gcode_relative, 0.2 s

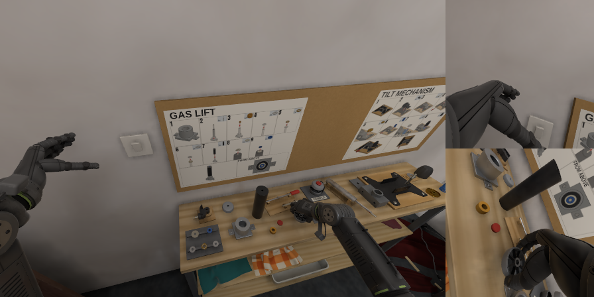R 458 -425 52, 16 -27 -95, 87 50 0, 47, tips 13 8 104, 21 68 105, 6 68 105, -8 34 51, -17 33 46. L 503 234 475, 71 -60 -36, -70 -59 -41, 81, tips 13 10 103, 18 -89 104, 3 -89 105, -11 -90 102, -24 -88 86. Base. Camera 137 -19 717, 77 -17 -61, -21 -98 0

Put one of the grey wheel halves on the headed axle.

T1 G91 G1 X2.2 Y-22.2 Z36.9 A0.0 B0.0 C0.0 S32.3
T1 M100 (ring) 0.1 -0.1 -1.4
T1 M100 (little) 0.0 0.0 -1.0
